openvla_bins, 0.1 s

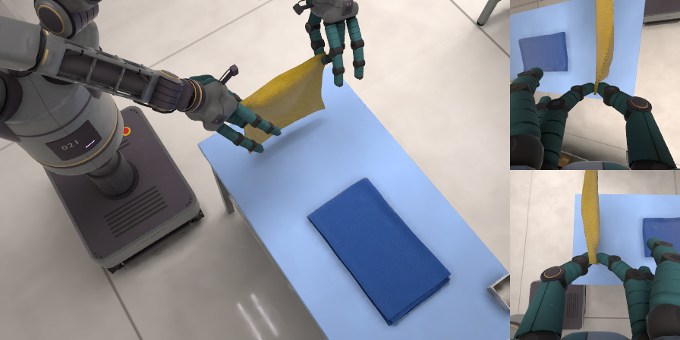R -38 -182 1454, 51 1 86, 56 76 -34, 0, tips 0 -14 233, 37 124 232, 0 14 235, -37 124 232. L 207 -349 1490, -2 70 71, -51 -62 60, 0, tips 0 17 232, 37 -124 232, 0 -11 235, -37 -124 232. Camera 2396, -5 -37 -93

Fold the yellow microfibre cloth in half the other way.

127 131 133 128 128 128 0 128 128 128 128 128 128 128 128 128 128 128 128 128 130 132 128 128 128 0 128 128 128 128 128 128 128 128 128 128 128 128
